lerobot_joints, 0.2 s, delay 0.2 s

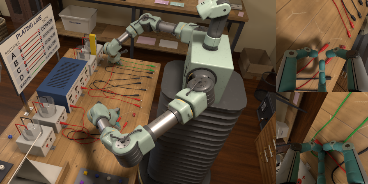R joints 84 33 -117 74 98 -102 -10, 567 -390 847, 2 -58 -81, -3 81 -58, 5, tips 0 -9 131, 10 5 132, -11 4 133. L joints 71 52 -94 104 126 -66 129, 415 160 870, -18 -56 -81, -24 -77 59, 23, tips 0 19 132, 17 -10 133, -17 -10 132. Torso joints 404. Base. Camera 194 903 1829, 11 -71 -69, -98 -20 6
{"right_j1.pos": 83.9, "right_j2.pos": 32.8, "right_j3.pos": -117.0, "right_j4.pos": 74.3, "right_j5.pos": 98.1, "right_j6.pos": -101.9, "right_j7.pos": -9.9, "right_grip.pos": 3, "right_thumb_x.pos": 0.0, "right_thumb_y.pos": -8.9, "right_thumb_z.pos": 130.5, "right_index_x.pos": 9.8, "right_index_y.pos": 5.0, "right_index_z.pos": 132.4, "right_middle_x.pos": -10.7, "right_middle_y.pos": 3.9, "right_middle_z.pos": 132.7, "left_j1.pos": 71.1, "left_j2.pos": 52.5, "left_j3.pos": -94.1, "left_j4.pos": 103.5, "left_j5.pos": 126.3, "left_j6.pos": -66.1, "left_j7.pos": 129.5, "left_grip.pos": 16, "left_thumb_x.pos": 0.0, "left_thumb_y.pos": 19.1, "left_thumb_z.pos": 132.5, "left_index_x.pos": 17.2, "left_index_y.pos": -10.2, "left_index_z.pos": 132.6, "left_middle_x.pos": -17.0, "left_middle_y.pos": -9.5, "left_middle_z.pos": 132.3, "t1.pos": 404.3, "forward.pos": 0.0, "left.pos": 0.0, "turn_left.pos": 0.0}

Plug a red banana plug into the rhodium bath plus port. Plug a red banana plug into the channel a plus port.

{"right_j1.pos": 86.0, "right_j2.pos": 43.9, "right_j3.pos": -111.2, "right_j4.pos": 85.8, "right_j5.pos": 89.3, "right_j6.pos": -91.5, "right_j7.pos": -35.7, "right_grip.pos": 0, "right_thumb_x.pos": 0.0, "right_thumb_y.pos": -6.5, "right_thumb_z.pos": 129.7, "right_index_x.pos": 2.7, "right_index_y.pos": 2.0, "right_index_z.pos": 128.4, "right_middle_x.pos": -3.5, "right_middle_y.pos": 1.9, "right_middle_z.pos": 127.8, "left_j1.pos": 71.1, "left_j2.pos": 52.6, "left_j3.pos": -94.2, "left_j4.pos": 103.8, "left_j5.pos": 126.2, "left_j6.pos": -66.0, "left_j7.pos": 129.6, "left_grip.pos": 16, "left_thumb_x.pos": 0.0, "left_thumb_y.pos": 19.5, "left_thumb_z.pos": 133.3, "left_index_x.pos": 17.9, "left_index_y.pos": -10.3, "left_index_z.pos": 132.6, "left_middle_x.pos": -16.9, "left_middle_y.pos": -9.4, "left_middle_z.pos": 132.4, "t1.pos": 404.3, "forward.pos": 0.0, "left.pos": 0.0, "turn_left.pos": 0.0}
